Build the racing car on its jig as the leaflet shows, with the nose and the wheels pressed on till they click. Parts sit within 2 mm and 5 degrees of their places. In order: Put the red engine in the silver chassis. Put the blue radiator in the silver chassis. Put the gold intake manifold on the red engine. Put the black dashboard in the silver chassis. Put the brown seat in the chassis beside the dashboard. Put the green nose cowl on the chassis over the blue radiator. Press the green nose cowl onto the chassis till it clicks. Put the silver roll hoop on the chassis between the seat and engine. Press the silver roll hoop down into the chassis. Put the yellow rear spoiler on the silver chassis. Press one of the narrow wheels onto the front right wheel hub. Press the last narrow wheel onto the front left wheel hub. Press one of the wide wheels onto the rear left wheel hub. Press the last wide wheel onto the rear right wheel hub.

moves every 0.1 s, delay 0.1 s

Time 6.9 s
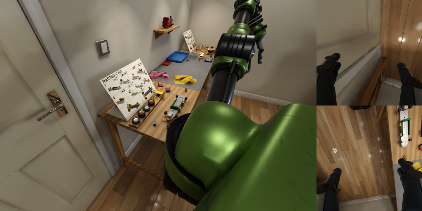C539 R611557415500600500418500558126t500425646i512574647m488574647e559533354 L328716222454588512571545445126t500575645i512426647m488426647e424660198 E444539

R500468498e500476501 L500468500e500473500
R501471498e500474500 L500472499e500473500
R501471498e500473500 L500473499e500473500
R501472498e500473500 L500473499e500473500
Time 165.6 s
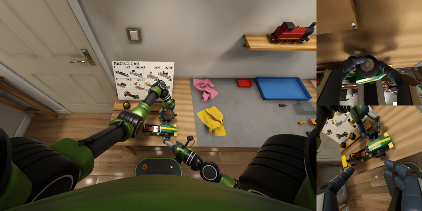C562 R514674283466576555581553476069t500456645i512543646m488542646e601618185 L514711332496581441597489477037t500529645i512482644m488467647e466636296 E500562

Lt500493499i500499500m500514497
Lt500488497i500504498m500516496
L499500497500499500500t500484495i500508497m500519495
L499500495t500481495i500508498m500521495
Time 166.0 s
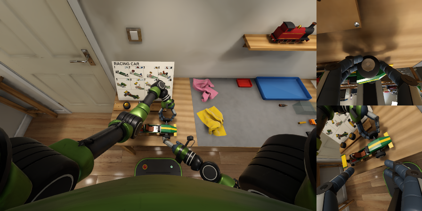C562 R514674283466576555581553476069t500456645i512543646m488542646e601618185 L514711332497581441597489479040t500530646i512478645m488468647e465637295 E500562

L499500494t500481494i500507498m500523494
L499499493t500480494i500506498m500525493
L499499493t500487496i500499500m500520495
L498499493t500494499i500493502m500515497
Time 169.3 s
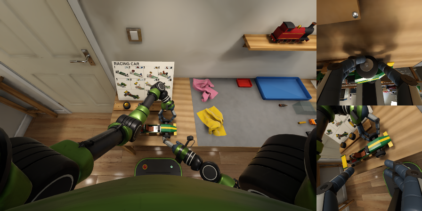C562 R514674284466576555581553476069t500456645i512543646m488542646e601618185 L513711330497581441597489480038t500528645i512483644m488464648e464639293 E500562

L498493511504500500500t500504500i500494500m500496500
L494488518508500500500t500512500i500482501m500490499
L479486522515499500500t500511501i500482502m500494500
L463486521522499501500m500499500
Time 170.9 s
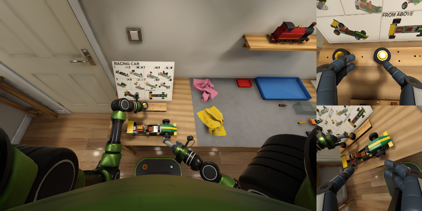C562 R514674284466576555581553476069t500456645i512543646m488542646e601618185 L462699354496584555599512490065t500541646i512460647m488460646e441656241 E500562

L450496512529498502500
L454497511525498501500
L465502509519498501500
L477507505513498501500
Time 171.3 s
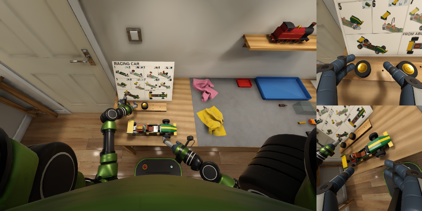C562 R514674284466576555581553476069t500456645i512543646m488542646e601618186 L444697359494561579599515497065t500541646i512460647m488459646e444655231 E500562

L488507503507499501500
L494504501
hold
L499501500501500500500
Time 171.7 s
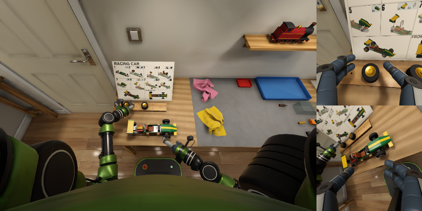C562 R514674284466576555581553476069t500456645i512543646m488542646e601618185 L440699360492553584599516499065t500541646i512460647m488459646e445655230 E500562

L500500500
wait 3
L500500500
hold
L501500500
hold
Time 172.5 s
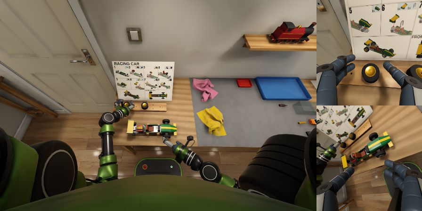C562 R514674284466576555581553476069t500456645i512543646m488542646e601618185 L440699360492553585599516499065t500541646i512460647m488459646e445655230 E500562

L500500500
hold
hold
L500507500
L500514500
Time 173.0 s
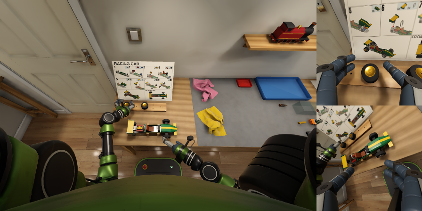C562 R514674284466576555581553476069t500456645i512543646m488542646e601618185 L440699360492553585599516499065t500541646i512460647m488459646e445655230 E500562

L500521499
L500523499
L500521499
L499516500
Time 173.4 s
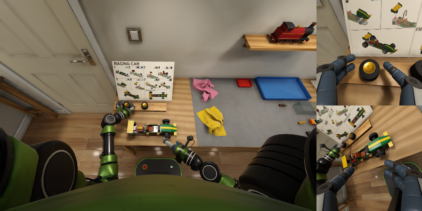C562 R514674284466576555581553476069t500456645i512543646m488542646e601618185 L440707360492553585599516499065t500541646i512460647m488459646e445655231 E500562

L500509500
hold
L500501499
hold
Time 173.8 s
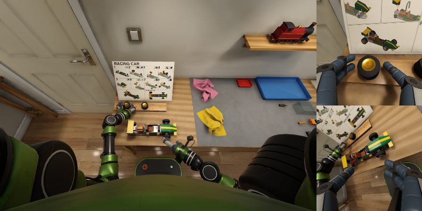C562 R514674284466576555581553476069t500456645i512543646m488542646e601618185 L440710360492553585599516499065t500541646i512460647m488459646e444655232 E500562

hold
Lt500492500i500508500m500508500
Lt500488500i500512500m500512500
Lt500488500i500512500m500512500
Lt500496499i500504499m500503499
Lt500485495i500511497m500512497
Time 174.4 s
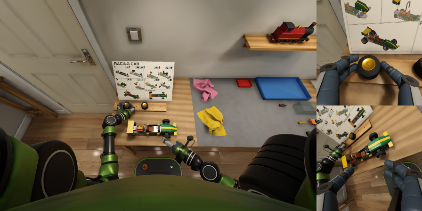C562 R514674284466576555581553476069t500456645i512543646m488542646e601618185 L440710360492553585599516499047t500532646i512469647m488468647e444655232 E500562

Lt500472489i500520493m500523493
Lt500465485i500525492m500530491
L499500500t500468487i500518494m500532490
L498494500498500500500t500468486i500509498m500538487
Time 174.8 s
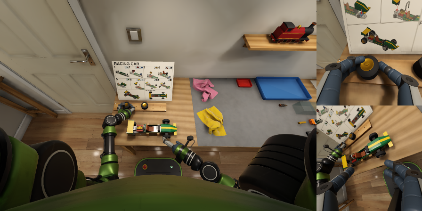C562 R514674284466576555581553476069t500456645i512543646m488542646e601618185 L440710360492553585599516499034t500527643i512486642m488466647e444655232 E500562

L498484499496501500500t500471488i500501501m500535488
L499476497490502501500t500475491i500496503m500530492
L499476492481502503500t500478493i500494504m500527493
L500480490473502505500t500484495i500492503m500526493
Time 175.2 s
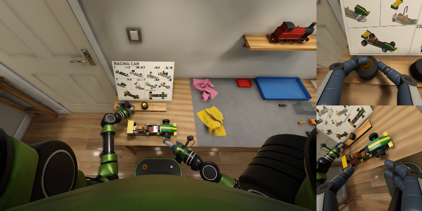C562 R514674284466576555581553476069t500456645i512543646m488542646e601618185 L440706360493557582599516497031t500524643i512489641m488464647e444655232 E500562

L500483489468501507500t500492498i500489503m500522495
L501485489466500508500t500493499m500522495
L502486489465500509500t500491498i500496502m500527493
L504489489465498510500t500486496i500505499m500531491
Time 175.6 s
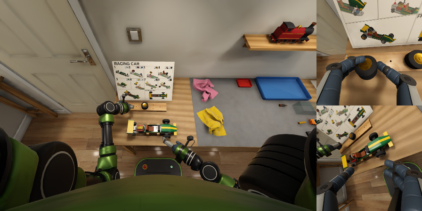C562 R514674284466576555581553476069t500456645i512543646m488542646e601618186 L441700355489581557597521489036t500525644i512481644m488463647e442656241 E500562

L507492489466497511500t500484495i500508498
L512499489467494513500t500483494
L518508490470491515500t500484495i500502500m500524495
L523516491472487516500t500486496i500498501m500523495
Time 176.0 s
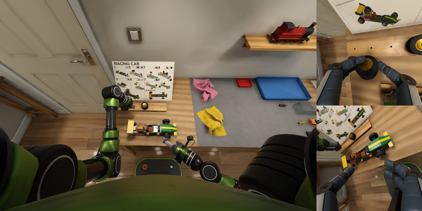C562 R515674284467576555581553476069t500456645i512543646m488542646e601618185 L443698350475595519594528482034t500526644i512484644m488465647e442655258 E500562

L525523491475485518500t500487496i500497501m500522495
L525524491476485519500t500489497i500496501m500521495
L525523490476486519500t500490498m500520496
L523518489477487517500m500521495
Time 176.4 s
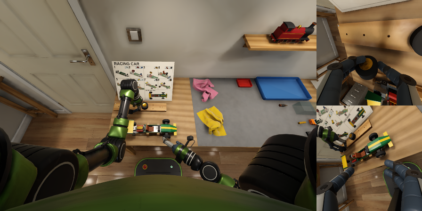C562 R514674284467576555581553476069t500456645i512543646m488542646e601618185 L451705346454587483589544486035t500526644i512483644m488464647e446651273 E500562

L519515488479489516500t500489497i500499500m500526493
L513512486483491514500
L507508484488494511500m500524494
L503505485493496507500
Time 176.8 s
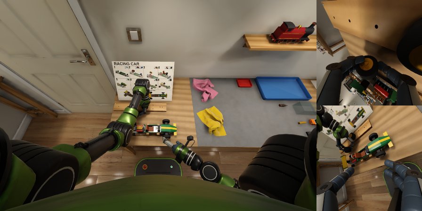C562 R514674283466576555581553476069t500456645i512543646m488542646e601618185 L457710341442567454580558484036t500527645i512482644m488465647e454644288 E500562

L501502490t500486496i500501500m500525494
Lt500485496
hold
Lt500486496
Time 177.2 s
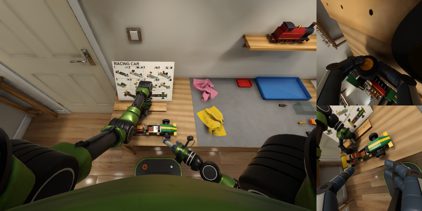C562 R514674283466576555581553476069t500456645i512543646m488542646e601618185 L458712338439560448576563483036t500527645i512482644m488466647e455642290 E500562

Lm500523495
L500500499500501500500
L501500498499502500500
L502501496499503500500
L503501496500503500500t500487496m500524494
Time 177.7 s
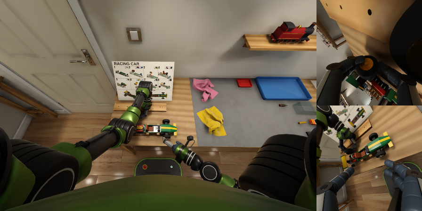C562 R514674283466576555581553476069t500456645i512543646m488542646e601618185 L459712338439560448576562482036t500527645i512482644m488465647e455642290 E500562

L502501496500503500500
hold
hold
hold
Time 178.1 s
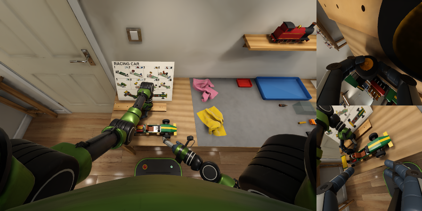C562 R514674283466576555581553476069t500456645i512543646m488542646e601618185 L459712337437560450575562480036t500527645i512482644m488465647e456643289 E500562

hold
hold
Lm500525493
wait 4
L499499498
hold
hold
hold
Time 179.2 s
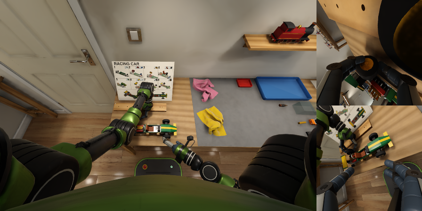C562 R514674283466576555581553476069t500456645i512543646m488542646e601618185 L459712336437560450575562479036t500527645i512482644m488466647e456643289 E500562

L499499498
hold
L498499498
L499499498
L499500496
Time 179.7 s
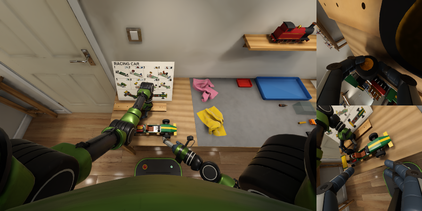C562 R514674283466576555581553476069t500456645i512543646m488542646e601618185 L459712336437560450575562479036t500527645i512482644m488466647e456643289 E500562

L499500495
L499500494
L499499494
L500499493
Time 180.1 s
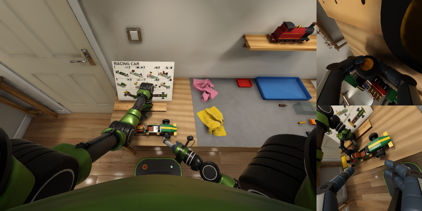C562 R514674283466576555581553476069t500456645i512543646m488542646e601618185 L459712335437560450575562479036t500527645i512482644m488466647e455644287 E500562

L500499493
L499500493
L499500494
L498500492
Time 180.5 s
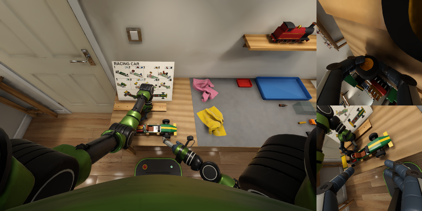C562 R514674283466576555581553476069t500456645i512543646m488542646e601618185 L459712333437560451576562480036t500527645i512482644m488466647e455645285 E500562

L498501489t500485496i500501500m500526493
L497501487
L497502485t500482494i500505499m500522496
L497502484
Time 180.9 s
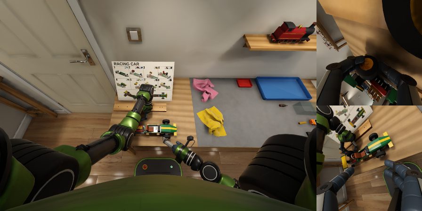C562 R514674283466576555581553476069t500456645i512543646m488542646e602617184 L459712332437561451576562480036t500527645i512482644m488466647e454646282 E500562

hold
L497502485499499501500t500481494i500507498m500524495
L497501486t500480493i500508497m500525494
L497500489m500526494
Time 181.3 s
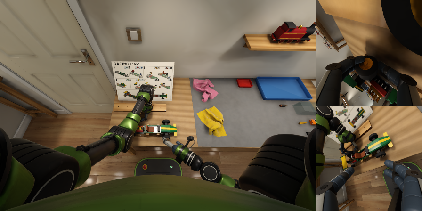C563 R515674282466576555581553476069t500456645i512543646m488542646e602617184 L459712331437561452575562479036t500526644i512481644m488465647e454647280 E500562

L498499493i500509498
L499499497t500479493
L499499500i500509498m500527494
L499499502
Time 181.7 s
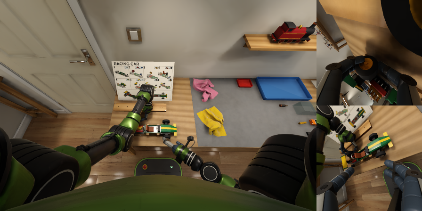C562 R515674283466576555581553476069t500456645i512543646m488542646e602617184 L459712332436560452575563479035t500526644i512481644m488465647e455646282 E500562

L499499504t500480493i500507498m500526494
L499499504t500481494i500503499m500524495
Lt500483494i500499500m500523495
Lt500484496i500498501m500522496
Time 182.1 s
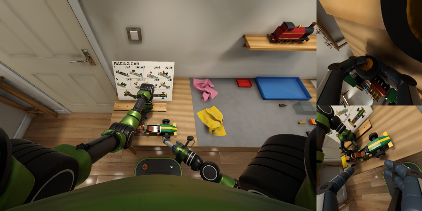C562 R514674284466576555581553476069t500456645i512543646m488542646e601618185 L459712334436560451575563479034t500526644i512485643m488465647e455645286 E500562

L499499501t500485495i500497501m500521495
Lt500486496
Li500497501m500520496
Lt500486496
Lt500490497i500499500m500515497
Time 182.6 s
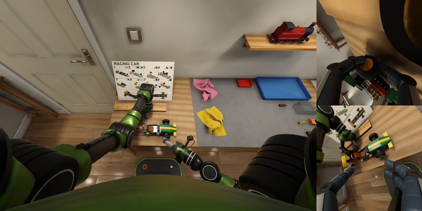C562 R514674284466576555581553476069t500456645i512543646m488542646e601618185 L459712334437560451575563479036t500526645i512483644m488465647e455645286 E500562

Lt500496499i500501500m500505499
L499499502t500501500i500500499m500499500
L500499503t500502500i500499500m500498500
L500498504t500502500i500496500m500496500
L503495509500497498500t500503500i500495501m500496500
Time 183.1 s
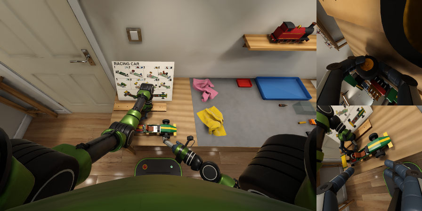C562 R514674284466576555581553476069t500456645i512543646m488542646e601618185 L459712334437560451575563480039t500529645i512483644m488464647e455644287 E500562

L505492515500493496500t500511500i500483502m500492500
L506486519499486493500i500483502m500495499
L506481519499479490500i500485502m500500499
L504475516498474488500m500504500
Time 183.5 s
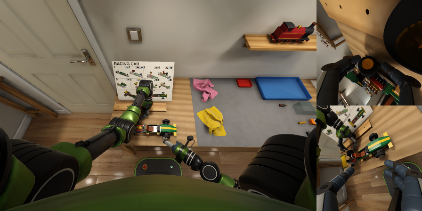C562 R514674283466576555581553476069t500456645i512543646m488542646e601618185 L461710339443562446579560485057t500537645i512470646m488457647e455641292 E500562

L502473513498471487500
L501471511498470486500t500500501i500498500m500502500
L501472510499470486500
L502474511498470486500
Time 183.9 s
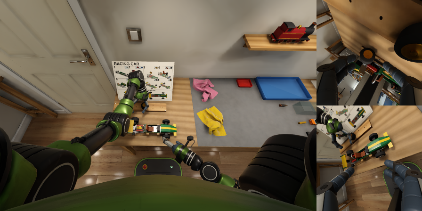C562 R514674283466576555581553476069t500456645i512543646m488542646e601618185 L463701344475567430588546513062t500540645i512462647m488461647e449639297 E500562

L504478513498470486500
L507484517498470485500
L509490519498470485500
L510496522498470486500
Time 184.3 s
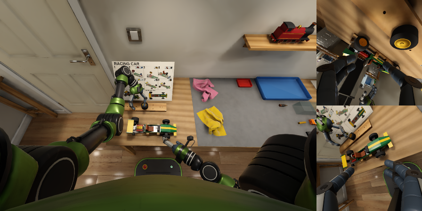C562 R514674283466576555581553476069t500456645i512543646m488542646e602618185 L466693349514566426584532545062t500540646i512461647m488461647e442640296 E500562

L511502522498470486500
L510509519499473488500
L508515514499476489500
L504518508499482492500
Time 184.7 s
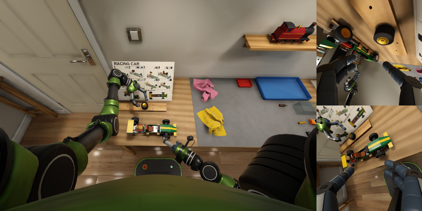C562 R514674283466576555581553476069t500456645i512543646m488542646e602618185 L471693357551559437566520572062t500540646i512461647m488461647e438640295 E500562

L502517503500488495500
L500512501500494497500
hold
L500502499
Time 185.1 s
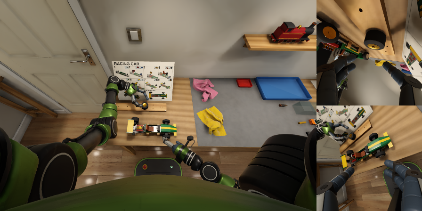C562 R515674283466576555581553476069t500456645i512543646m488542646e602618185 L473699360565553446554516582062t500540646i512461647m488461647e436642293 E500562

hold
L500500499
hold
hold
L500506499
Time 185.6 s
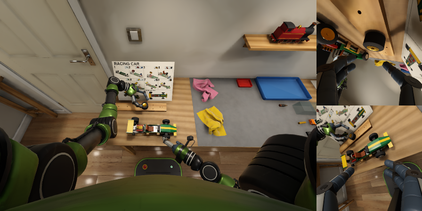C562 R514674283466576555581553476069t500456645i512543646m488542646e602618185 L473699360566553446554516583062t500540646i512461647m488461647e436642293 E500562

L500513499
L500520499500499500500
L499522499
L499520498
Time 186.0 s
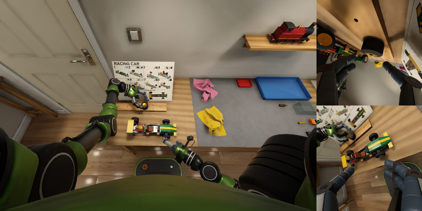C562 R514674283466576555581553476069t500456645i512543646m488542646e602618185 L473704360566553447554516583062t500540646i512461647m488461647e436640295 E500562

L499515499
L500509499
hold
L500500499
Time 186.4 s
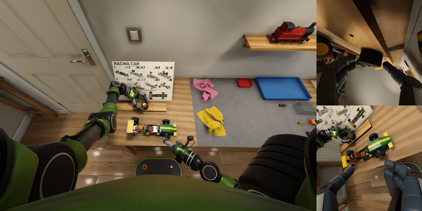C562 R515674283466576555581553476069t500456645i512543646m488542646e602618185 L473710360566553447553516583062t500540646i512461647m488461647e435638298 E500562

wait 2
Lt500496500i500504500m500504500
Lt500488500i500512500m500512500
Lt500488500i500512500m500512500
Lt500491498i500507499m500507499
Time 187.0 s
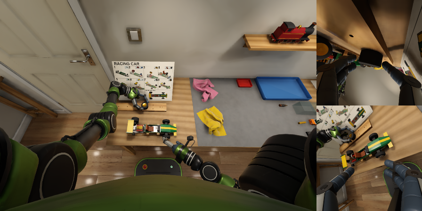C562 R515674283466576555581553476069t500456645i512543646m488542646e602618185 L473710360566553447553516583055t500536646i512465647m488465647e435638298 E500562

Lt500480493i500515496m500514496
Lt500468486i500526491m500522492
L499497499501500500500t500466485i500529490m500522492
L499487498502501501500t500466485i500535488m500517494
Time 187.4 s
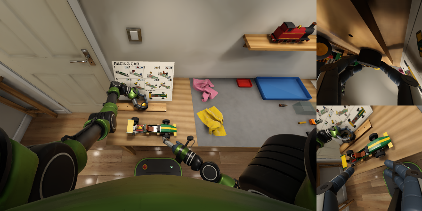C562 R514674283466576555581553476069t500456645i512543646m488542646e601618185 L473710360566553447553516583037t500528644i512467647m488481643e435638298 E500562

L498473497503503502500t500469487i500537487m500506499
L498458493508506506500t500471489i500536488m500500502
L497448487513509509500t500476491i500530491m500495503
L496446475518512512500t500480494i500527493m500493504
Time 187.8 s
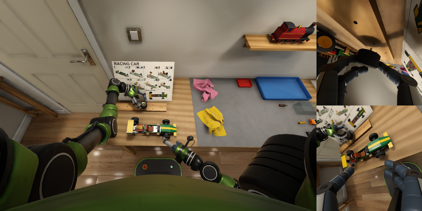C562 R515674283466576555581553476069t500456645i512543646m488542646e602617185 L473702359563557448556514582030t500525643i512465647m488491640e436642292 E500562

L494450462521514514500t500484496i500526494m500491504
L492461449523516515500t500487497i500526494
L490473441524517516500t500488496i500525494
L489484438524518516500t500490497i500523495m500497501
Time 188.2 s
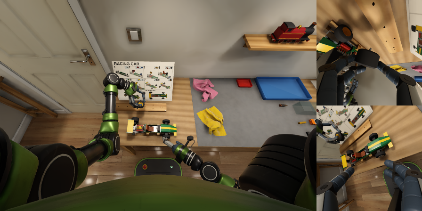C562 R514674283466576555581553476069t500456645i512543646m488542646e601618185 L470685348544579457567504574033t500524644i512463647m488485643e440651274 E500562

L489491437524518516500t500491498i500522495
L489496438525518516500i500525494
L489499438525517516500i500528493
L489502439525517516500i500525494
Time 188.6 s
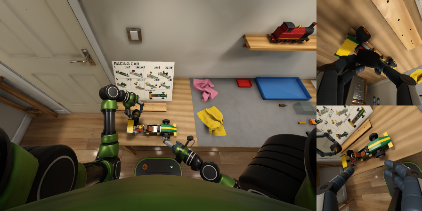C562 R514674284466576555581553476069t500456645i512543646m488542646e601618185 L465681327519596478581497558035t500526645i512464647m488483644e442656247 E500562

L489506439524517516500i500519496m500498501
L489514440524517517500t500489497m500497501
L489522442524517517500t500490497i500518496
L490534450524517516500
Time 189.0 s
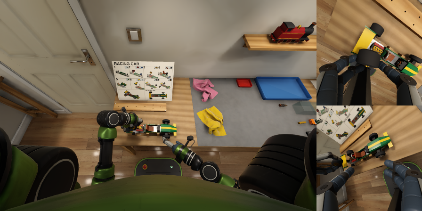C562 R514674284466576555581553476069t500456645i512543646m488542646e601618185 L461684306498600508592499539036t500527645i512465647m488482644e439650212 E500562

L491547459524516516500i500522494m500499500
L493554471522515514500t500488497i500524494m500502500
L495554482520513512500t500486496m500504499
L497544496515510509500t500484495i500525493
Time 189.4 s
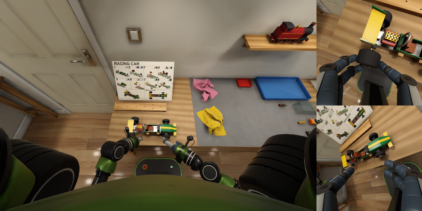C562 R514674284466576555581553476069t500456645i512543646m488542646e601618186 L457698292483591538597509521037t500528645i512466647m488481645e421633187 E500562

L499531506511507506500t500485496
L500517509506504504500t500486496i500522495m500501500
Lt500487496i500520495m500499500
Lt500487497
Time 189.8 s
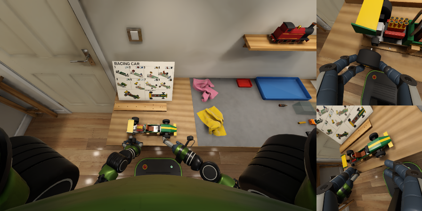C562 R515674284467576555581553476069t500456645i512543646m488542646e602618186 L457711292480582553598515513036t500527645i512466647m488483644e411631190 E500562

Lt500488497i500522495
Lt500487497i500523494
Li500524494
hold
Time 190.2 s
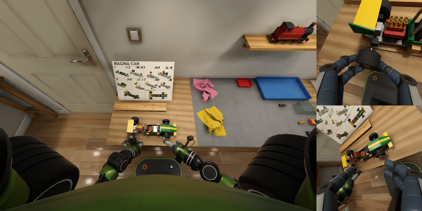C562 R514674284466576555581553476069t500456645i512543646m488542646e601618186 L457711292480582554598516513036t500527645i512466647m488482644e410632190 E500562

L500500501
L501500502
hold
hold
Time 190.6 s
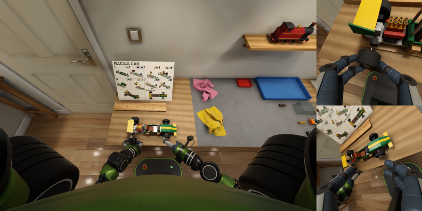C562 R514674284466576555581553476069t500456645i512543646m488542646e601618186 L457711292480582554598516513036t500528645i512466647m488482644e411632190 E500562

hold
L501501501500498500500t500488497i500522494
L502501503500497500500
L503501504499496500500
